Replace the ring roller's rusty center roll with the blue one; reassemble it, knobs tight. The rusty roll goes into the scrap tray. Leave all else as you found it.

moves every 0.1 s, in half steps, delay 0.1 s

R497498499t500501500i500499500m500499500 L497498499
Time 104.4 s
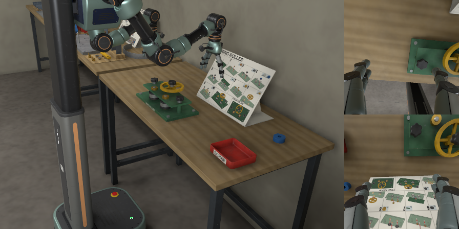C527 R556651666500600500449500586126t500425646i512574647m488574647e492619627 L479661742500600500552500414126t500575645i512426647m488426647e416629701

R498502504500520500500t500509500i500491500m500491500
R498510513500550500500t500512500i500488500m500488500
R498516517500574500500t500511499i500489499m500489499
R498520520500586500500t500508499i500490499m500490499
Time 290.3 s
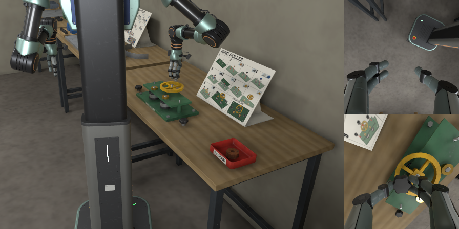C527 R512673703500600500473500404030t500476645i512523646m488523647e553598637 L356665690500600500544500410055t500537645i512465647m488464647e353626613

R480496456500414500500
R484496463500430500500
R489496476500454500500
R494498490500480500500
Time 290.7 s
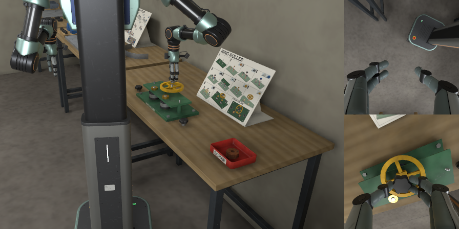C527 R509672695500600500525500403030t500476645i512523646m488523647e553596632 L356665690500600500544500410055t500537645i512465647m488464647e353626613

R499498498498494501500
R500498500
hold
hold
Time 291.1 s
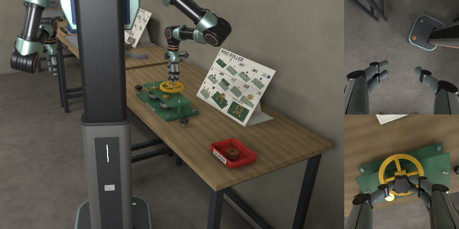C527 R509672695499600499528500404030t500476645i512523646m488523647e554596633 L356665690500600500544500410055t500537645i512465647m488464647e353626613

hold
R499504498503502501500
R499510498
R499514498
R498514501
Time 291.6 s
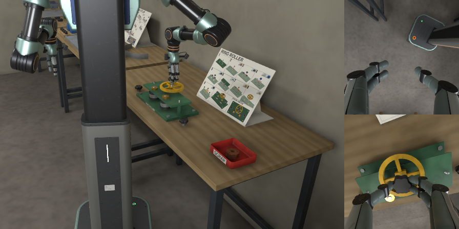C527 R509674695499600500527501404030t500476645i512523646m488523647e552598631 L356665690500600500544500410055t500537645i512465647m488464647e352626613

R498514501
R499512498
R499506498
R499502498
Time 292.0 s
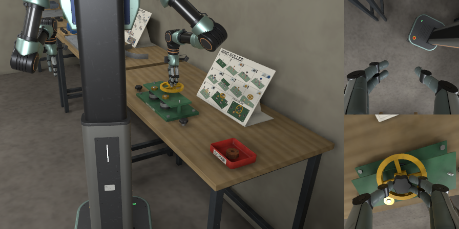C527 R509677695499600500527501404030t500476645i512523646m488523647e549601629 L356665690500600500544500410055t500537645i512465647m488464647e352626613

hold
hold
R499502498502546499500
R499502498500592500500
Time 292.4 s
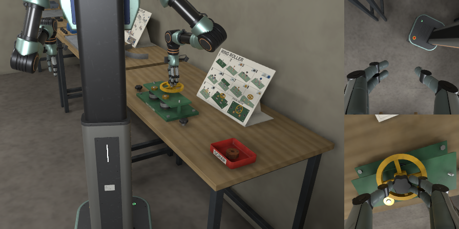C527 R509677695499600500522501403030t500476645i512523646m488523647e548601629 L356665690500600500544500410055t500537645i512465647m488464647e353626613

R499502498501608502500
R500502500501612502500
R500502500500608500500
R500502500500610500500
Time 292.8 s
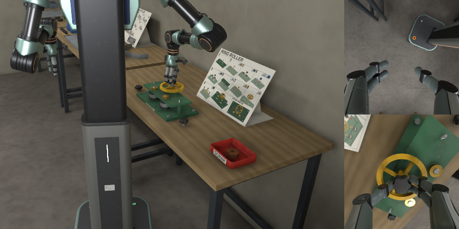C527 R509677695500600501445501416030t500476645i512523646m488523647e548601628 L356665690500600500544500410055t500537645i512465647m488464647e353626613

R499502498500610500500
R500502500500610500500
R500502500501612502500
R499502498501610502500
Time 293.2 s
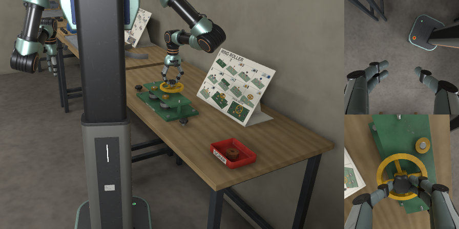C527 R508677695500600501400500494030t500476645i512523646m488523647e548601628 L356665690500600500544500410055t500537645i512465647m488464647e353626613

R499502498500608500500
R500502500500608500500
R500502500500612500500
R499502498500610500500
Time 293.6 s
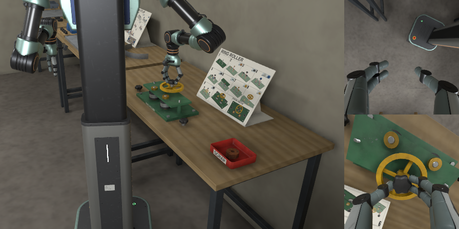C527 R508677695500600501420500561030t500476645i512523646m488523647e547602628 L356665690500600500544500410055t500537645i512465647m488464647e353626613

R499502498501612502500
R500502500501610502500
R500502500499610503500
R499502498498610501500
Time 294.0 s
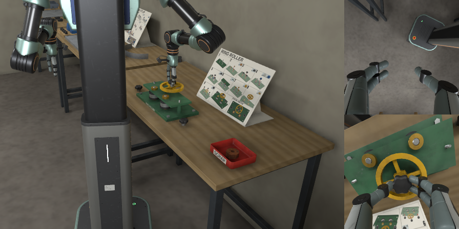C527 R508677695500600501491499600030t500476645i512523646m488523647e547602628 L356665690500600500544500410055t500537645i512465647m488464647e352626613

R499502498500612500500
R499502498500612500500
R499502498501610502500
R499502498501610502500
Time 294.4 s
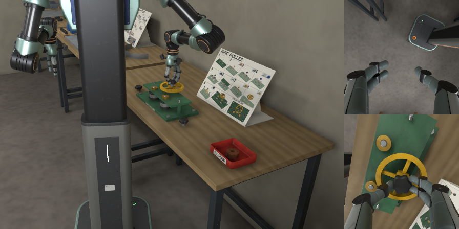C527 R508677695500600500567500574030t500476645i512523646m488523647e547602628 L356665690500600500544500410055t500537645i512465647m488464647e352626613

R499502498500610500500
R499502498498612501500
R499502498501610502500
R499502498501612502500
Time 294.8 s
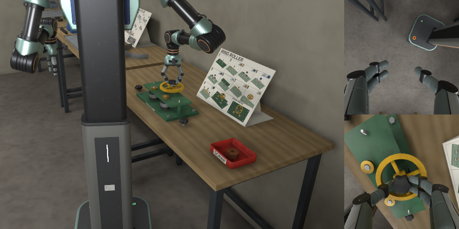C527 R509677695500600500600500501030t500476645i512523646m488523647e547602628 L356665690500600500544500410055t500537645i512465647m488464647e353626613

R499502498500610500500
R499502498498604501500
R499502498501564502500
R499502498501524502500
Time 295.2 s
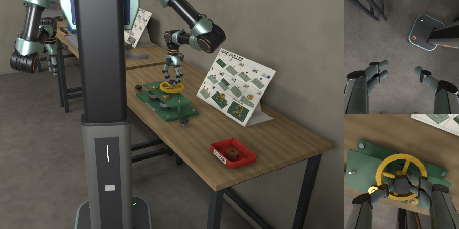C527 R509677695500600500573500432030t500476645i512523646m488523647e547602628 L356665690500600500544500410055t500537645i512465647m488464647e352626613

hold
hold
R497502499500500500500t500519493i500485495m500484495
Rt500507498i500495499m500494499
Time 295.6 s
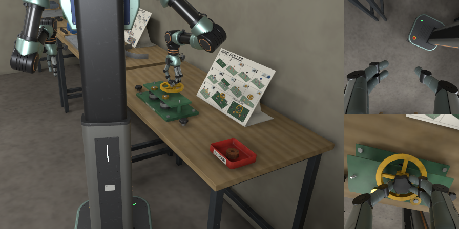C527 R509677695500600501570501429030t500476645i512523646m488523647e548602628 L356665690500600500544500410055t500537645i512465647m488464647e352626613

Rt500499500i500501500m500501500
Rt500498500i500502500m500502500
Rt500497500i500503500m500503500
Rt500496500i500503500m500503500
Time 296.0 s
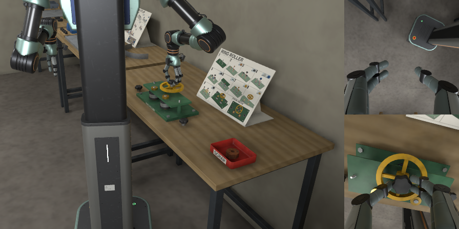C527 R508677695500600501570501429035t500474645i512526647m488526647e547602628 L356665690500600500544500410055t500537645i512465647m488464647e352626613

Rt500495500i500505500m500506500
Rt500496500m500504500
hold
Ri500501500
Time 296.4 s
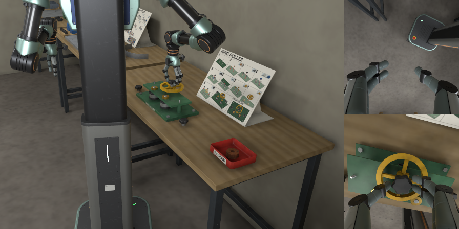C527 R508678695499600501570501429045t500469645i512531647m488531647e547602628 L356665690500600500544500410055t500537645i512465647m488464647e352626613

R502498499500492500500
R500498500500456500500
R499500498500416500500
R499498498501398497500
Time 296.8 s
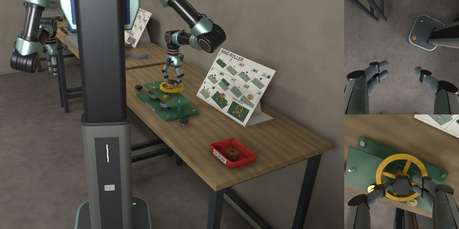C527 R508678696499600500584501446046t500468645i512531647m488531647e548602628 L356665690500600500544500410055t500537645i512465647m488464647e352626613

R499498498501394497500
R499498498500394500500
R500498500500392500500
R500498500500394500500
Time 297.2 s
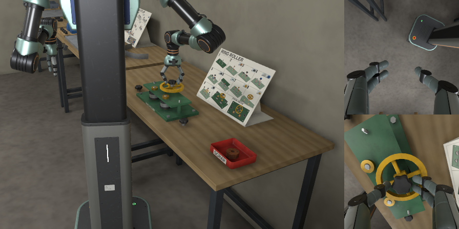C527 R508677695500600500597500524046t500468645i512531647m488531647e547602628 L356665690500600500544500410055t500537645i512465647m488464647e352626613

R499498498500394500500
R499498498502394499500
R499498498502394499500
R499498498499394498500
